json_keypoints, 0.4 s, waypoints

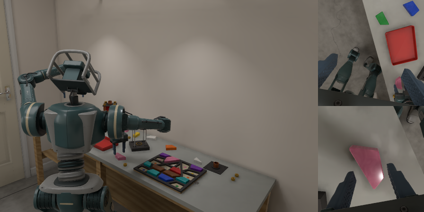R 307 -189 40, -1 -1 -100, -53 85 0, 54. L 477 149 374, 0 0 -100, 35 -94 0, 110. Base. Camera -1160 -389 764, 96 -4 -26, -3 -100 4
{"right": {"points": [307.7, -187.5, 159.8, 326.3, -220.2, 39.9, 286.8, -157.2, 39.7]}, "left": {"points": [477.6, 149.3, 494.4, 500.2, 87.9, 374.6, 454.3, 209.5, 374.3]}, "base": [0.0, 0.0, 0.000]}

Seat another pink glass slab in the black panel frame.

{"right": {"points": [308.2, -186.9, 139.7, 326.7, -219.5, 19.8, 287.3, -156.4, 19.6]}, "base": [-0.1, -0.2, 0.000]}
